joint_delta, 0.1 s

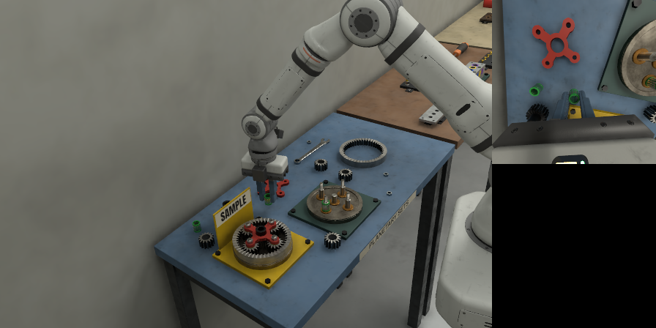R joints 2 43 99 0 39 84, 618 -22 47, -1 0 -100, -100 -5 1, 20. Torso joints 538. Base. Camera 143 881 814, 42 -73 -54, -89 -44 -11

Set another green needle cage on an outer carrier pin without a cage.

R526436574500491475497 B500500500
